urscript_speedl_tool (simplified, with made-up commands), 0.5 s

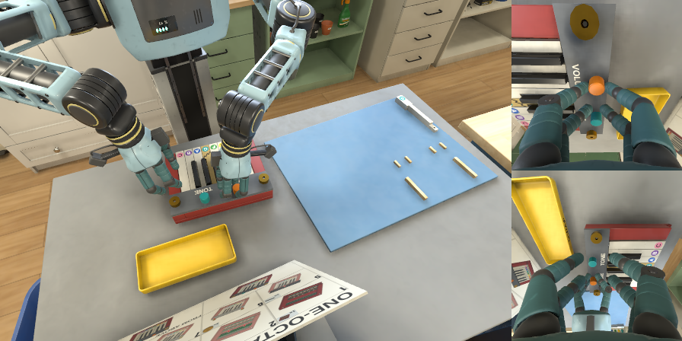R -208 478 364, 20 98 6, -28 0 96, 34, tips 19 -25 131, 19 25 131, -19 25 131, -19 -25 131. L -88 559 387, -20 98 -6, 28 0 -96, 18, tips 19 17 132, 19 -17 133, -19 -14 131, -19 12 131. Base. Camera 630, -4 79 62, 100 5 0

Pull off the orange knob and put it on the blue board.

right: speedl(in_tool([0.000, 0.000, 0.000, 0.00, 0.00, 0.00]), a=5)
right: rq_move(178)
right: set_thumb([0.000, 0.000, 0.000])
right: set_index([0.000, 0.000, 0.000])
right: set_middle([0.000, 0.000, 0.000])
right: set_ring([0.000, 0.000, 0.000])
left: speedl(in_tool([0.000, -0.002, -0.001, 0.00, 0.00, 0.00]), a=5)
left: rq_move(255)
left: set_thumb([0.000, -0.035, -0.016])
left: set_index([0.000, 0.049, -0.028])
left: set_middle([0.000, 0.048, -0.026])
left: set_ring([0.000, -0.047, -0.026])
set_base([0.000, 0.000, 0.000])
